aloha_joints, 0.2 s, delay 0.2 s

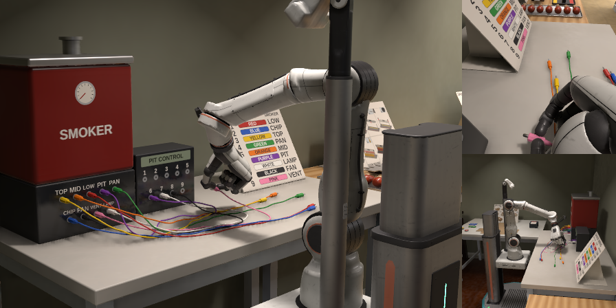R joints -7 -11 123 -57 69 120, 549 -63 59, 53 10 -84, -19 -96 -23, 0, tips 25 52 154, 27 79 157, 10 64 89, -14 61 79, -31 60 72. Torso joints 349. Base. Camera -844 1197 522, 71 -68 -18, -69 -72 0
[-0.123, -0.199, 2.145, -1.002, 1.198, 2.102, 0.00, 0.025, 0.052, 0.154, 0.027, 0.079, 0.157, 0.010, 0.064, 0.089, -0.014, 0.061, 0.079, -0.031, 0.060, 0.072, 0.349, 0.000, 0.000, 0.000]

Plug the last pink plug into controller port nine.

[-0.147, -0.133, 2.128, -0.936, 1.027, 2.115, 0.00, 0.027, 0.061, 0.150, 0.028, 0.071, 0.153, 0.009, 0.064, 0.089, -0.014, 0.061, 0.080, -0.031, 0.060, 0.072, 0.350, 0.000, 0.000, 0.000]
